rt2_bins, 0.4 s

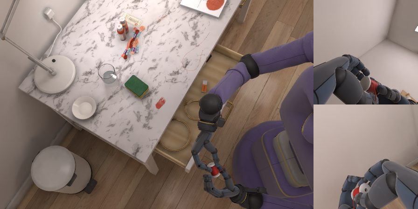R 538 -17 990, -24 89 -39, 97 20 -16, 12, tips 19 21 106, 26 49 107, 7 49 107. L 532 7 976, 25 -89 38, -84 -39 -38, 43, tips 16 -11 106, 26 -70 107, 7 -70 107. Camera 675 90 1976, -2 -34 -94, -97 25 -7

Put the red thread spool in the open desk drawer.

0 128 128 128 128 128 128 254 128 128 128 128 128 128 128 128 128 128 128 128 128 128 128 116 128 127 128 128 132 128 128 128 128
